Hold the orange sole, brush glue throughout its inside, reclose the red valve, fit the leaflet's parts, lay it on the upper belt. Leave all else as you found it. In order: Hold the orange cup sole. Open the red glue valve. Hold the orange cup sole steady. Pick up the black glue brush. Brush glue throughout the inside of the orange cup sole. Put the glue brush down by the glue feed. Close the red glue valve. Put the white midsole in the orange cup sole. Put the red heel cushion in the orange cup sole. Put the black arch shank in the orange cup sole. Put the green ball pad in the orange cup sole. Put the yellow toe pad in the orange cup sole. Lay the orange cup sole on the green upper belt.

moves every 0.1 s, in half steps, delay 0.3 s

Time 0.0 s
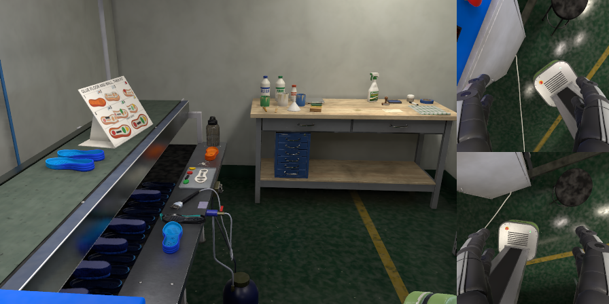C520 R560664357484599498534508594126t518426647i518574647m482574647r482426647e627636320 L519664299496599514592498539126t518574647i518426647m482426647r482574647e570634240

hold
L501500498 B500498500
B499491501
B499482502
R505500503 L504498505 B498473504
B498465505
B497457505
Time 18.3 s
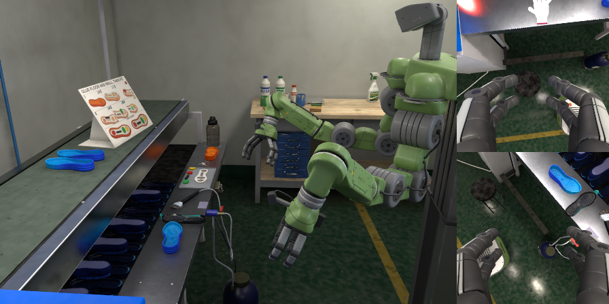C520 R527642636468587462424500565104t518440647i518560647m482560647r482440647e615618636 L528634454464593509523500597045t518531647i518470647m482470647r482530647e602610494

B527433503
B528431503
B528429503
B528428504
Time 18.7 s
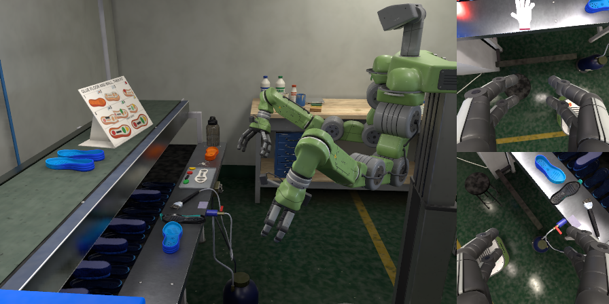C520 R522642663468587462423500564104t518440647i518560647m482560647r482440647e611618663 L525634481463593508522500598045t518531647i518470647m482470647r482530647e598610520

B528428504
B529428504
B529428503
B528429503
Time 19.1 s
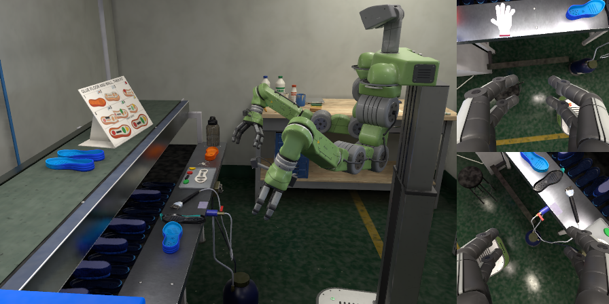C520 R517642693468587461423500563104t518440647i518560647m482560647r482440647e605618693 L521634511463593508521500598045t518531647i518470647m482470647r482530647e594610551

B527431503
B527433503
B526435503
B525438503
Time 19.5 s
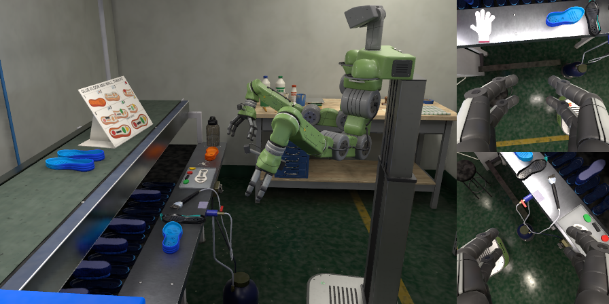C520 R511642723469587461422500563104t518440647i518560647m482560647r482440647e600618724 L517634541463593508520500598045t518531647i518470647m482470647r482530647e590610582

B523442503
B522445503
B520450503
B518454502
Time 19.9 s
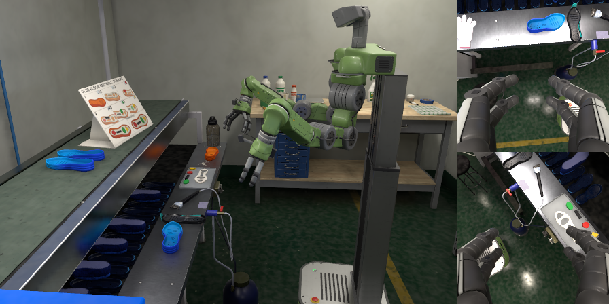C520 R505642750469586461421500562104t518440647i518560647m482560647r482440647e594618752 L514633568463593507519500598045t518531646i518470647m482470647r482530647e586610610

B516458502
B515463502
B513469502
B510474501
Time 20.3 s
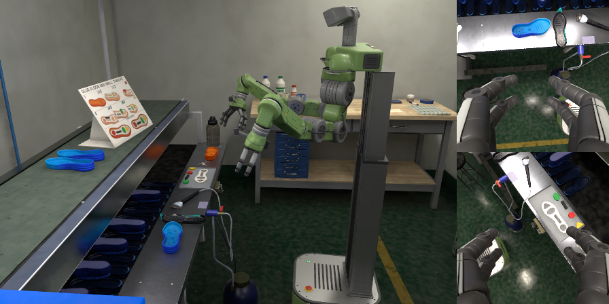C520 R501642771469587460421500561104t518440647i518560647m482560647r482440647e589618774 L510634589463593507519500598045t518531647i518470647m482470647r482530647e582610632

B508479501
B506485501
B503492500
B502496500
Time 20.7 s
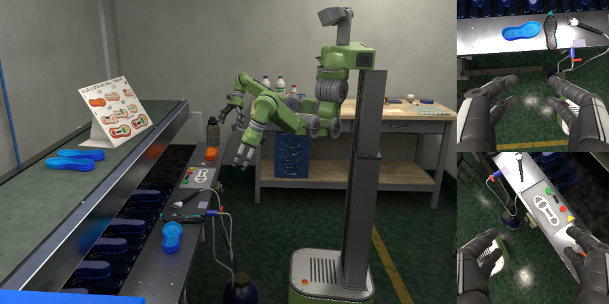C520 R498642784470586460421500561104t518440647i518560647m482560647r482440647e586618789 L508634602463593507518500598045t518531647i518470647m482470647r482530647e580610646

B504493499
B510484498
B516473497
B522462496
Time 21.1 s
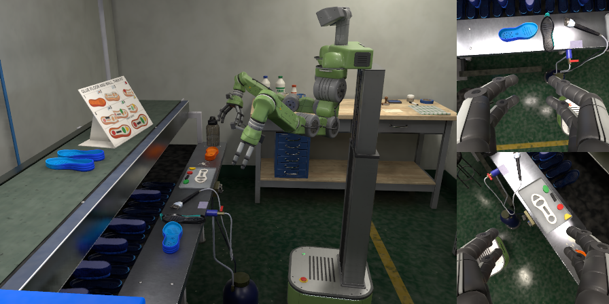C520 R497642787469586460421500561104t518440647i518560647m482560647r482440647e585618793 L508633605463593507518500598045t518531646i518470647m482470647r482530647e579610650

B526453495
B530447494
B532443494
B534441494
